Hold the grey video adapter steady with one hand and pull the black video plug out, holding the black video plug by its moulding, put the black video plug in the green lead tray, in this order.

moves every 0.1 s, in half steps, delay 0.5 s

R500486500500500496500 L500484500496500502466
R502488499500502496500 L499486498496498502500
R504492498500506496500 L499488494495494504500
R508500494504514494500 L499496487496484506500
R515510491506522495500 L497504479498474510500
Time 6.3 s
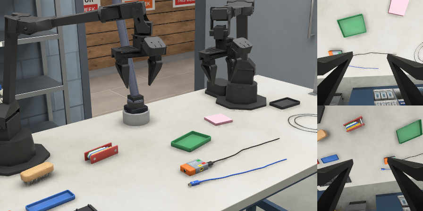C520 R483584539499600500584501555066 L544593575501600502584499554066

R522522485509530496500 L497514470499464512500
R528532480512536497500 L496516462498458514500
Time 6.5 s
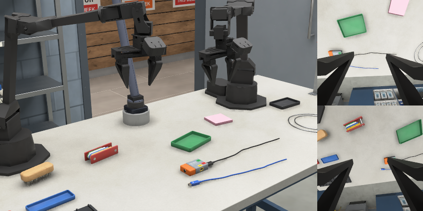C520 R483584539499600500584501555066 L544593575500600502584499554053

R532536479514540496500 L494518459497454517500
R532540479515542495500 L493518457497454517500
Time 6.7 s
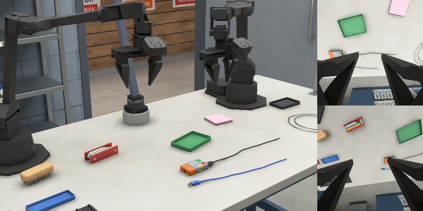C520 R483584539499600501585500553066 L544594575499600502583500556035

R533542480515544493500 L492520455497454517500
R535542480515544493500 L491520453497454517500
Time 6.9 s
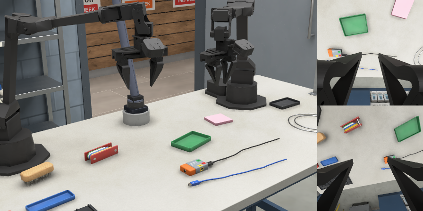C520 R484586539500600503589499546066 L544596573497600503577501563032

R535540480514544496500 L491520453497454517500
R535540480514544496500 L491520453497452517500
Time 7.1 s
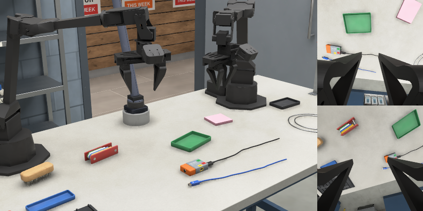C520 R487589537501600506593497536066 L543598571493600503568503573032

R534538478514544496500 L494520454497452517500
R532538479515544493500 L494520454497452517500
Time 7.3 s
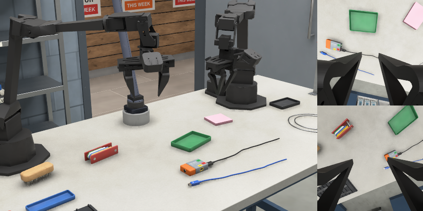C520 R489593535503599510597495524066 L543601568489599502558505581032

R532538479515542493500 L494520454497452517500
R533538480515544493500 L492522455497452517500
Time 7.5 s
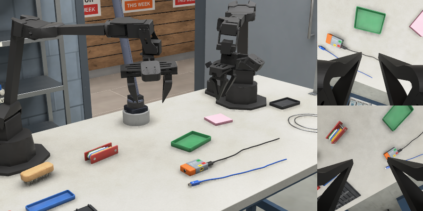C520 R492597534505599513599493511066 L542604565485599501547506588032

R535540481514544496500 L493524457499454516500
R535540481514544496500 L494526459499454518500
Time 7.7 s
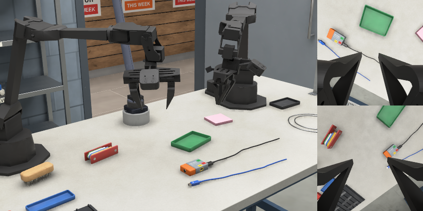C520 R494600532507598516600493499066 L542607562481598499534508594032

R535540480514542496500 L494526459499454518500
R535538480515544493500 L496526458499452518500
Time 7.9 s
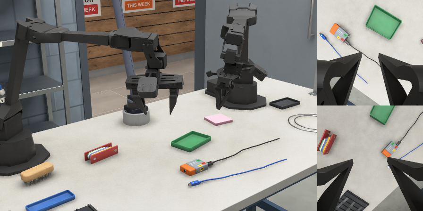C520 R497604531510598519599492486066 L541609558477597496520509598032

R534538478515544493500 L496526458499452516500
R535538480515544493500 L494528459500452515500
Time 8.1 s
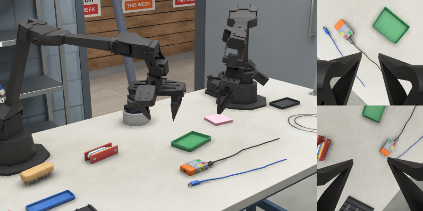C520 R499608529514597521596492473066 L540611555474596493506509599032

R535542481513544494500 L491530458500452515500
R535548481513544494500 L491534458500452515500
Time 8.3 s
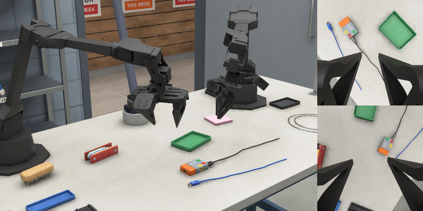C520 R502611528516596523592493462066 L540614552471595490493509599032

R535554486513542494500 L491542458499454516500
R533560491513538494500 L490554460499458516500
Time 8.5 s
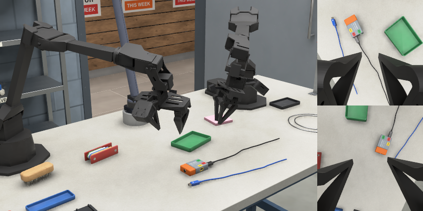C520 R505615526520595524587494450066 L540617549468594486479508598032

R529556495509530496500 L489556467499466512500
R520544500507520497500 L490548474500476509500
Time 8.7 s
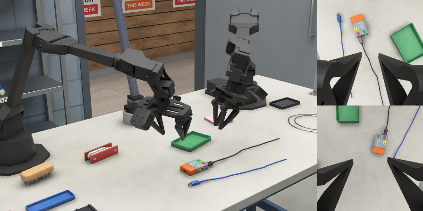C520 R507619525524594525580496440066 L539620546467593482466506594032

R514526502 L491528485
L490510492
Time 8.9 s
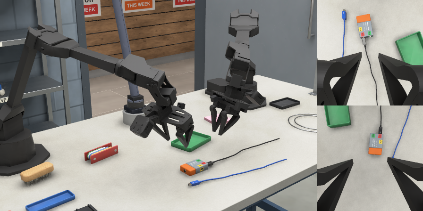C520 R510624524528593525572497431066 L538624542466591479453503588032

R506500504 L491498495496498502500
L492492497
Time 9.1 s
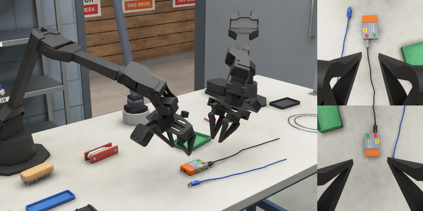C520 R512629523531592526565499424066 L537629540465590475444501583032

hold
R506494504498502496500 L493490494496500502500
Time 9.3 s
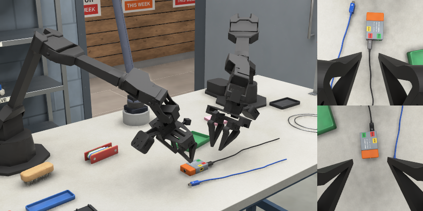C520 R513633523532591526562500422066 L537633538465590474440500580032

R509496505497500495500 L490492492495500504500
R512502508497496493500 L482500484494500507500
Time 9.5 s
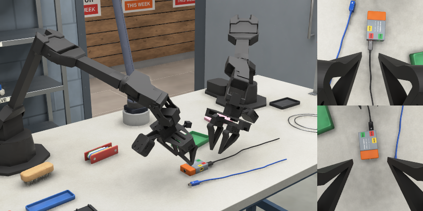C520 R513634523532591526562500421066 L537634538465590474440500580032

R517510512493492490500 L474506477493500510500
R518522516493492490500 L469512470
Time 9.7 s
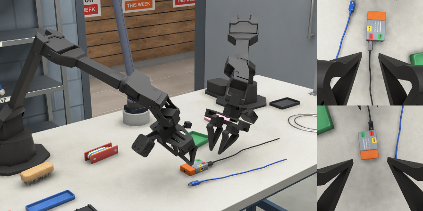C520 R513634523532591526562500421066 L537634538465590473439500580032

R521532517 L468514469493502508500
R518530516497496493500 L471512471
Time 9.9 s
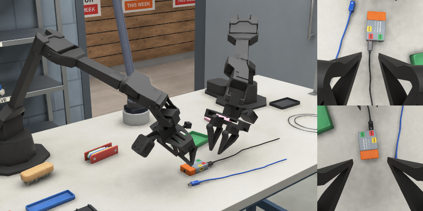C520 R513634523533591525561500421066 L537635538465590473439500579032

R516524510 L476508478
R512512508 L484496481
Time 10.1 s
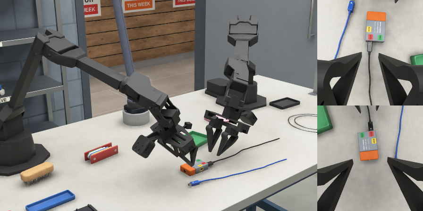C520 R514635524534591525563498422066 L535637537463589473439499579032

L489488485
hold
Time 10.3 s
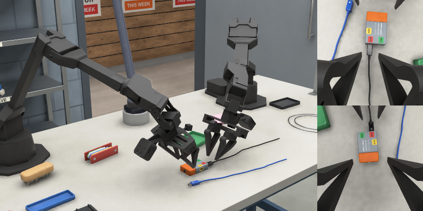C520 R515638525535591524564495424066 L533639535462588473439498579032

R506492504501500497460
R505492502501500497460
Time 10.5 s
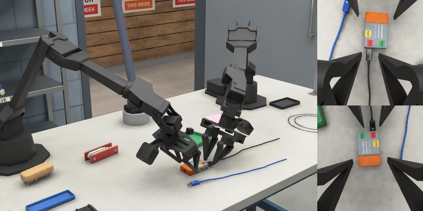C520 R516641526536590524565494424066 L532642534461588473440498580032

R505490502501500497460
R505490502499500498460
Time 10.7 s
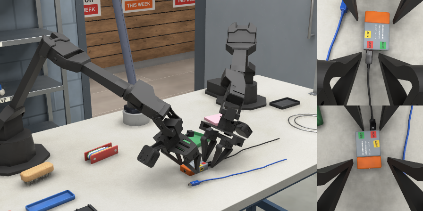C520 R517642526536590523565494424066 L531643534461588473440498580032

R504490500499500498460
R504490500499500498490
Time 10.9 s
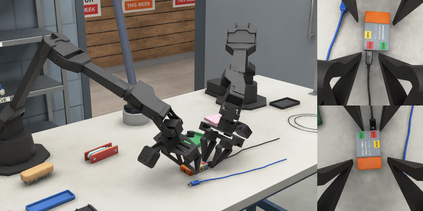C520 R517643526536590523565494424065 L531643534461588473440498580032

R504490500499500498490
R504490500499500498490
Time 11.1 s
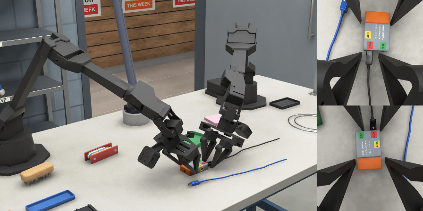C520 R517643526536590524565494424047 L531643534461588473440498580032

hold
hold
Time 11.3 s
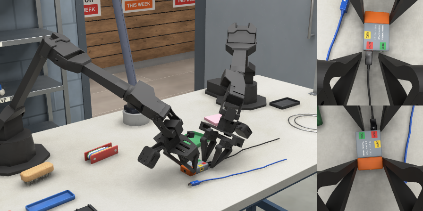C520 R517643526536590524565494424044 L531643534461588473440498580032

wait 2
R496508502501500502500 L497480488494500501492
R489524505501500506500 L501480488494500501468
R489526505
hold
R486526504
L498480490495500503500
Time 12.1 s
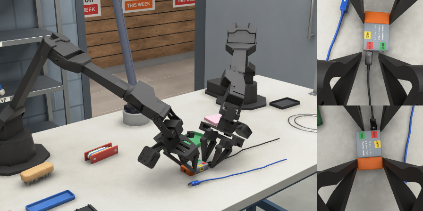C520 R517643526536590524565494424044 L531643534461588473440498580031

hold
hold
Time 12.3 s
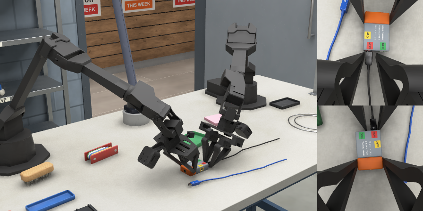C520 R517643527536590524565494424044 L532643534461588472440498580013

R476546505501500513500 L508488498499498498500
R464564503504500518500 L520494506502498495500
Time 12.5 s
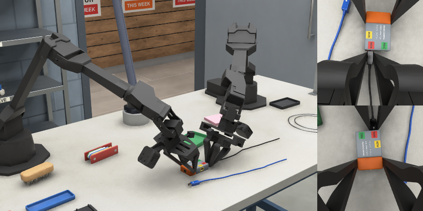C520 R517643527536590524565494424044 L532643533461588472440498580011

R460570499503500521500 L534500511506496493500
R455572494 L550504517507496490500
R452574487504502522500 L564510519509496491500
R449576480 L576514517511494490500
R446576474502506523500 L581518513511494490500
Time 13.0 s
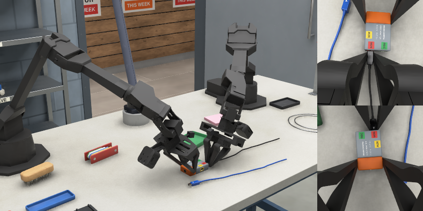C520 R517643527536590524565494424044 L532643534461588472439498579011

R444578471 L575516509509492491500
L560514505
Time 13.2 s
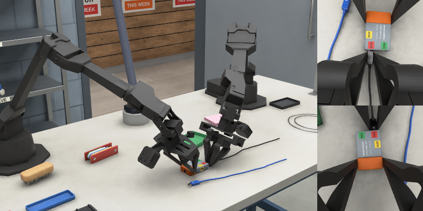C520 R517643527536590524565494424044 L532643534462588473439498579011

L554508503
L541486498503494497500
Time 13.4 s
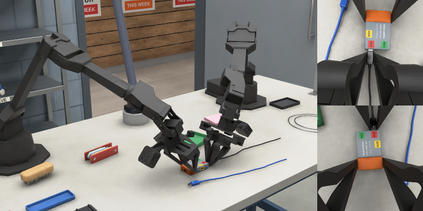C520 R517643528536590524566494425044 L534643536463589474439497579011

L530466493501494497500
L523460492499496498500
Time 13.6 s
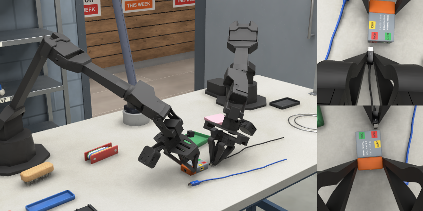C520 R517643528536590524565494425044 L537644536464590475439497579011

hold
hold
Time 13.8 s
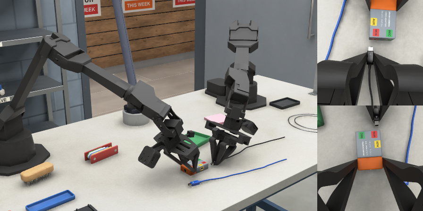C520 R517643528536590524565494425044 L537644537465590476439497579011

hold
R452566474501504522500 L497454488490500502500
